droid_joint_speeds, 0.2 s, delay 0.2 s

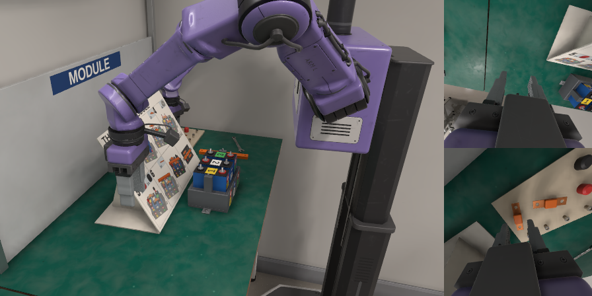R joints 109 27 23 75 -32 -52 56, 572 -316 862, 0 0 -100, -43 -90 0, 38. L joints 149 43 11 110 -39 -64 43, 467 337 1013, 0 0 -100, -3 -100 0, 46. Torso joints 820. Base. Camera 195 943 1435, 12 -89 -44, -99 -15 3

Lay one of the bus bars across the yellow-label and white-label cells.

[-0.13, -0.03, 0.02, -0.10, 0.00, 0.05, -0.04, 0.60, 0.00, 0.00, 0.00, 0.00, 0.00, 0.00, 0.00, 0.51, 0.000, 0.000, 0.000, 0.00]
